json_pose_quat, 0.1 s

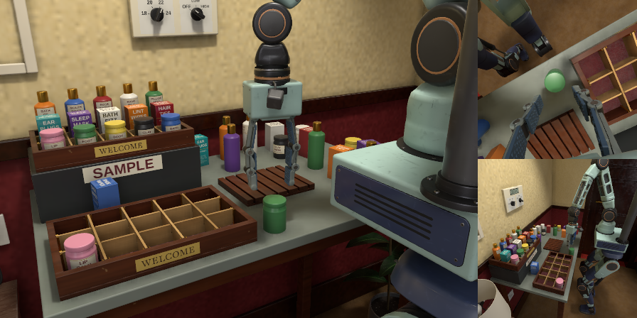R 292 141 903, 0 0 -100, 25 97 0, 62. Base. Camera -311 536 1192, 83 -45 -33, -48 -88 -2
{"arm": {"position": [0.292, 0.141, 0.903], "rotation": [0.002, 0.124, 0.992, 0.000], "gripper": 0.062}, "base": [0.000, 0.000, 0.000]}

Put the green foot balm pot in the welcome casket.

{"arm": {"position": [0.275, 0.146, 0.892], "rotation": [0.002, 0.127, 0.992, 0.000]}}
